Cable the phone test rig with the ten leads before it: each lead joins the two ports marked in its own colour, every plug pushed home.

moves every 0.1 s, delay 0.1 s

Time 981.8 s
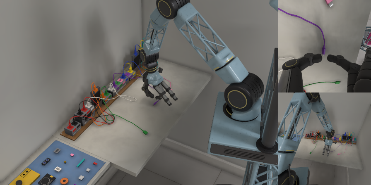C537 R520857697512598486579482441014t500481658i530625657m500517660r470625657e537688654

R507510507498501497500
R507511506498501497500
R506510506498502498500
R505510504498501498500
R503509503
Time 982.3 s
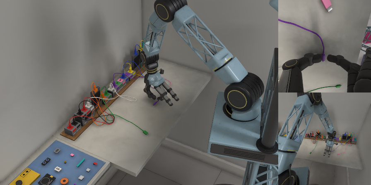C537 R523862700516597482577476440014t500481658i530625657m500517660r470625657e534694659

R501508502
R501507500
R500506500
R500506500
R500505500500501500500
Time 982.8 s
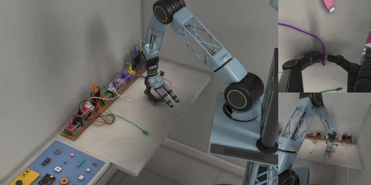C537 R523866701517597482577476441014t500481658i530625657m500517660r470625657e533697660

R500504499
R500503499
hold
hold
Rt500498501
hold
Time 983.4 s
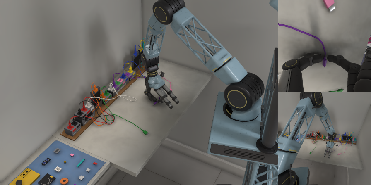C537 R523866701516597483576477440013t500481657i530625657m500517660r470625657e533697660

Rt500498502
hold
Rt500498502
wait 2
Rt500497502
R500501500t500501501m500498500
Rt500505501m500495500
Rt500505500m500495500
Rt500505500m500495500
Rt500504500m500495500
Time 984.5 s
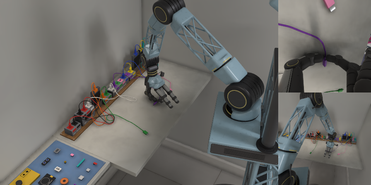C537 R523866701516597482576477440004t500485658i530625657m500512660r470625657e533697660

Rt500504500m500495500
Rt500504500m500496500
R501501499t500500499m500499499
Rt500502498i500498502m500495497r500498502
Rt500504497i500495504m500493496r500495504
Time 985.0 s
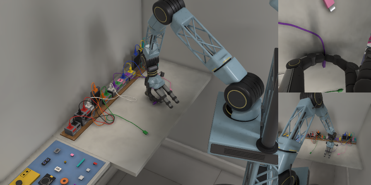C537 R523866701516597482576476440000t500487658i530624657m500509660r470624657e533697660

Rr500494505
R500498499i500496503m500492496r500494505
R500495499t500505497i500496503r500495504
R500492500t500506497i500496503m500491495r500496503
R500490500i500495504m500490495r500496503
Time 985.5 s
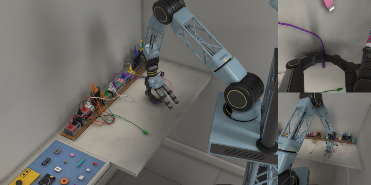C537 R523865700516597482576476440000t500488658i530617663m500508660r470616664e533696660

R500487500i500494505m500490494r500494504
R500483500t500507496i500492505m500489493r500492505
R500481501t500508496m500488493r500492505e507486494
R500479501t500508495i500495503m500487492r500493504e508486494
R501481500t500509495i500494504m500486492r500494504e507487493
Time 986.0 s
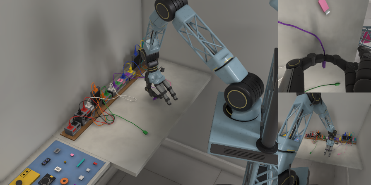C537 R523856700516597482576476440000t500488658i530608669m500508660r470606670e536690656

R500483500i500493504m500485491r500494503e505489493
R500490499t500509494i500493504m500485490r500495503e503494496
Rt500510494i500495503m500484490r500495503e501498498
Ri500495502m500483489r500496502
Ri500496502r500496502
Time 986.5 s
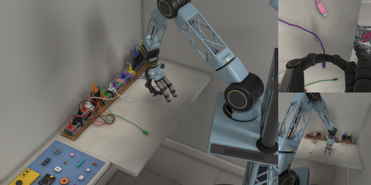C537 R523851700516597482576476440000t500488658i530598675m500508661r470598675e538687654

hold
Ri500498501r500498501
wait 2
R500507499500494504500t500509495i500499500m500486492r500498501
R499515499500489507500t500507496m500489493
R500519498500487509500i500499500
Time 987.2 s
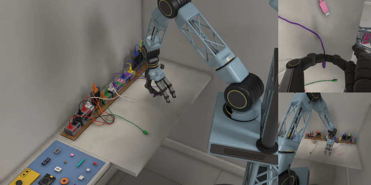C537 R523855700513598483582480446000t500488658i530595676m500508661r470595676e540687657

R498519498500486510500
R499518498500486510500
R500518498500487509500m500488493
R500514499500492506500
R500509499t500508495m500487492
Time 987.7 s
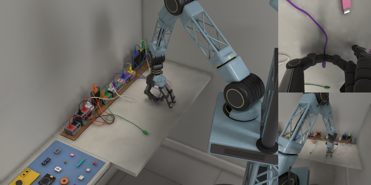C537 R523864699502599484594493466000t500488658i530594676m500508661r470594677e547690668

R499505499t500507496m500490494
R500504499
Rt500502497i500504498m500496495r500508496
Rt500493499i500516492m500507498r500517491
Rt500486501i500524485m500515499r500521487
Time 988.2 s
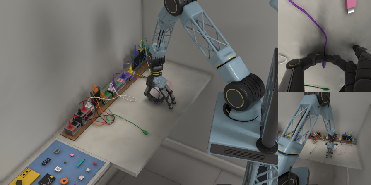C537 R522865699503599484594492466000t500487657i530602673m500509659r470602673e546691668

Rt500486502i500515490m500515501r500518488
Rt500491500i500514489r500515489
Ri500508494r500510492
hold
Ri500503498
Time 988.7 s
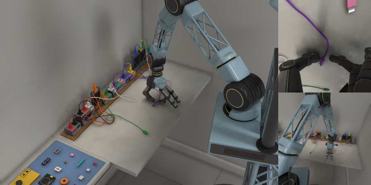C537 R523866699502599484594493466026t500475657i530624658m500524660r470624658e547691669

hold
R500499500t500499501m500501500
R500495500t500497501m500503500
R500490499e505492497
R498486495t500498500
R497485491
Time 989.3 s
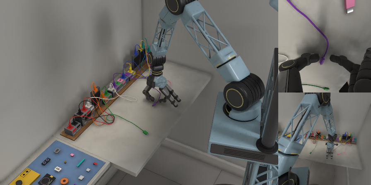C537 R522863699501599484594493466031t500472658i530625657m500526660r470625657e548688667

R496488490
R496491491
hold
R500499498
hold
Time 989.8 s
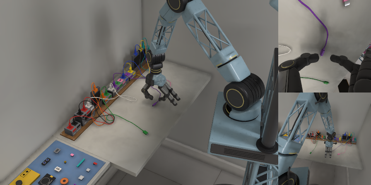C537 R521858695502599484594493466032t500472658i530625657m500527660r470625657e548685663

hold
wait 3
R499501498499504495500
R498502496499507490500
R496503495499509488500
R497503496499509488500
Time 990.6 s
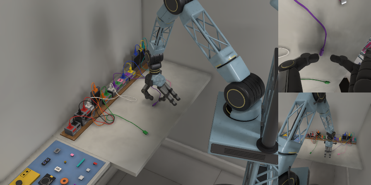C537 R521859694509598483590485460032t500472658i530625657m500527660r470625657e540688658

R499503497499509487500
R498503496499509487500
R497503495498509487500
R498504496498508488500
R499509498e477521489
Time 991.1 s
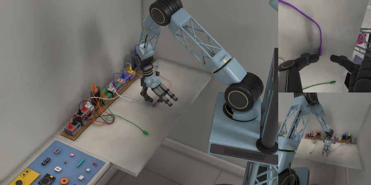C537 R520860692527593477577464446032t500472658i530625657m500527660r470625657e526697651

R499512499500501497500
R500509499
R501505500500500500500
R502502500
R503502498
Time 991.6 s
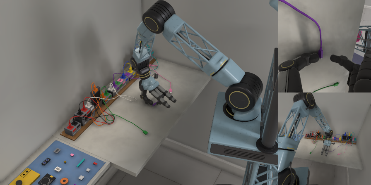C537 R520864691531592476574461445032t500472657i530625657m500527660r470625657e522701649

R504501497
R505499497
R505498497t500499501
R504498497
R503498497
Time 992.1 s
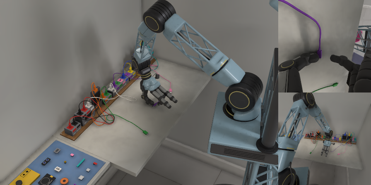C537 R522863690531592476574461445033t500471658i530625657m500527660r470625657e522700649

R503498497
R504499497t500501500
R505500497
R505501497
R503501497
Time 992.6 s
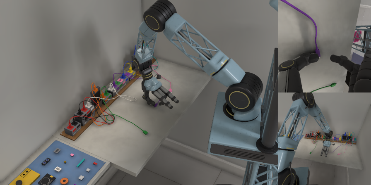C537 R524863688531592476574461445032t500471658i530625657m500527660r470625657e523699648

R501498498
R500493500
R498487502
R498484503501500501500t500501500m500498500
R498488506503500506500t500505500m500495500
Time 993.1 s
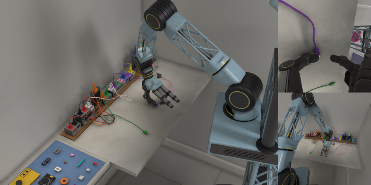C537 R523859689531592476574461445032t500471658i530625657m500527660r470625657e524696647

R499493508506501511500
R499496510507501513500m500495500
R499497509507501513500t500503500m500495500
R499498506505500508500t500503500
R501499503502500503500t500503499m500497500
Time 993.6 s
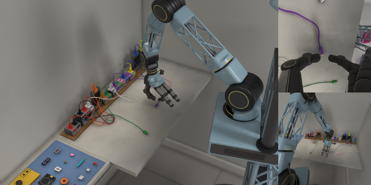C537 R523856693513598486578481441020t500476658i530625657m500519660r470625657e534686649

Rt500500499m500499500
Rt500501498i500498501m500496498r500498502
Rt500501500i500499500m500499500r500500499
Rt500501500m500499500r500500499
Rt500503500i500498502m500496499r500498502
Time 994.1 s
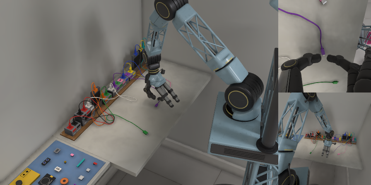C537 R522856693512598487579483441015t500478657i530623658m500516659r470623658e535686650

Rt500500501i500501499m500501500r500501499
Rt500501500
Rm500503501r500501499
hold
R501503503500495500500i500501500
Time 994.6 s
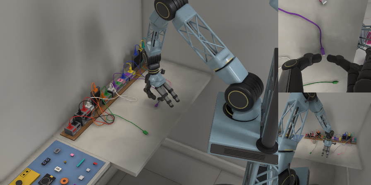C537 R522856693512598487579483441014t500480658i530624657m500517660r470625657e535686650

R502507506499489499500
R502510508499486499500
R502511508499486498500e496510508
R502510506500488498500
R501510505500490499500
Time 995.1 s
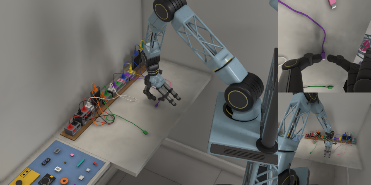C537 R524860696516598488588480458014t500480658i530625657m500517660r470625657e533691653

R500509503500494500500
R501509502500497500500
R501507500
R500506500
R500505500
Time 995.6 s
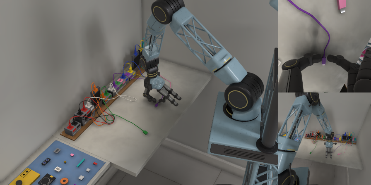C537 R524865698518598489591479465014t500480658i530625657m500517660r470625657e531694655

R500505500
R500504500
R500503500
Rt500500501
hold
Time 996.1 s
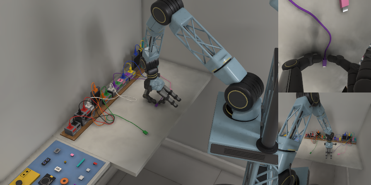C537 R523867698517598489592480465013t500481657i530625657m500517660r470625657e531695656

hold
hold
Rt500499502
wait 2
R501501499t500498502
R501500499t500501501m500499500
Rt500504500m500495500
Rt500505500
R501500500m500495500
Rt500504500m500495500
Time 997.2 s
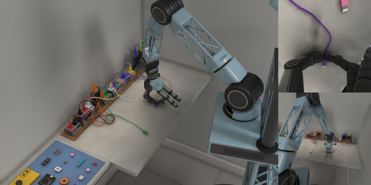C537 R524866698518598489591480465005t500485658i530625657m500513660r470625657e531695655

Rt500504500m500495500
Rt500504500m500495500
Rt500501500m500499500
Rt500506495i500498502m500488492r500497503
Rt500514490i500494505m500476482r500493506
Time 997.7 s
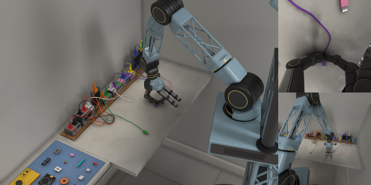C537 R524866698518598489591480465000t500487658i530625657m500510661r470624657e531695655

Rt500520485i500491508m500468474r500493506
Ri500492507r500492506
R500501500t500521485i500492506m500467474r500492506
Ri500492506m500467473r500492506
R500500500r500492505
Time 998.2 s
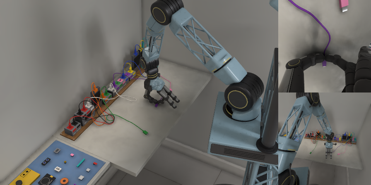C537 R524866698518598489591480465000t500488658i530610669m500510661r470612667e531695656

R500498500i500498501r500492505
R500495500r500492505
R500492500r500492505
R500490500
R500487500
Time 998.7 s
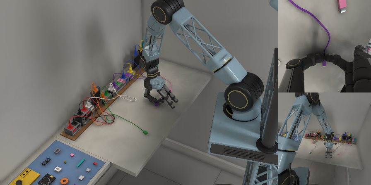C537 R524864698518598489591480465000t500488659i530603673m500509661r470601674e532693654

R500483500
R500480499
R501480499
R500481501
R500484501
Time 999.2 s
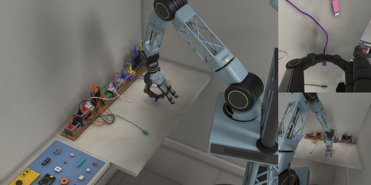C537 R524854698518598489592480465000t500488659i530603673m500509661r470599675e535686650

R500490500e506493498
hold
hold
R500500500
hold
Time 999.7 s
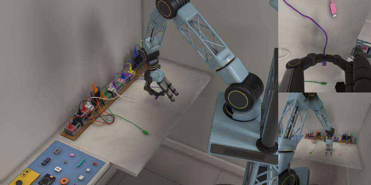C537 R524851698518598489591480465000t500488659i530603673m500509661r470599675e536684649

hold
hold
R498490503502498502500
R496481508505495506500
R493477513511489513500
R492480516515484517500
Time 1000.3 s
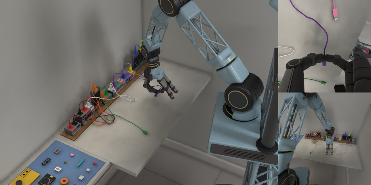C537 R522846701509600498595491472000t500488659i530603673m500509661r470599675e542678647

R492485515516483517500
R493490513515486514500
R494493511514488512500
R494494511515488511500
R494494512517487512500
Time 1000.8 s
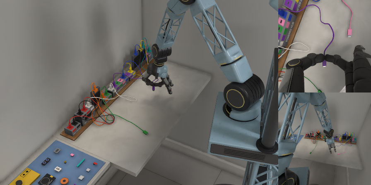C537 R517840708482596523598519499000t500488659i530603673m500509661r470599675e560669653

R494495513518487512500e531501526
R493495514520486512500
R490496514523486513500
R490497515524486513500
R490497516525487512500
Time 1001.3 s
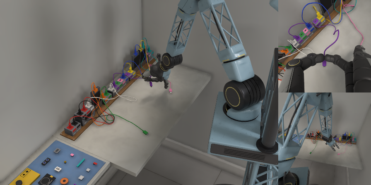C537 R513837717455576547589532533000t500488659i530603673m500509661r470599675e570673665

R490498516525488511500e493531532
R490499516527489510500e499540541
R490500518528490510500e499549546
R489500521529492510500e490555541
R486501521530493510500
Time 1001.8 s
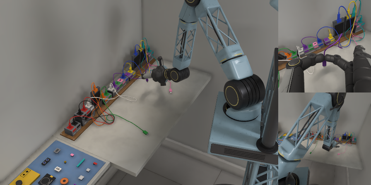C537 R507835726434539564575523563000t500488659i530603673m500509661r470599675e567692684

R484503522531495509500
R482506526531496509500
R480508528527498508500
R482509522517499506500
R487508514508500503500
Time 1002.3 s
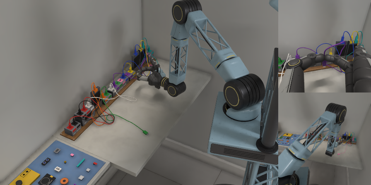C537 R497836739427499568568500573000t500488659i530603673m500509661r470599675e556721695

R494505507
hold
hold
hold
hold
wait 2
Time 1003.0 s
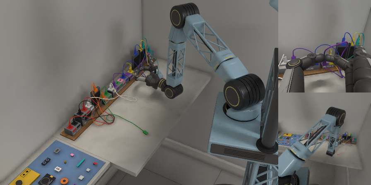C537 R495838741427497568568499573000t500488659i530603673m500509661r470599675e555724695

R493502506501500499500
R486503513
R481505518501500499500
R480504519
R480505518
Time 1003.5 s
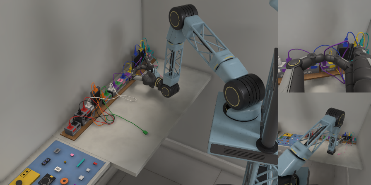C537 R488840747427496568568497573000t500488659i530603673m500509661r470599675e553726695

R481505517
R484504516
R486503514
R489502511
R491503509t500522484i500505497m500466473r500499500
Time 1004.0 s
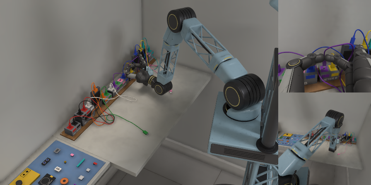C537 R480842755427496568568497573000t500488659i530603673m500509661r470599675e551730695

R494501507
R496501504
Rt500523483m500466471r500498501
hold
hold
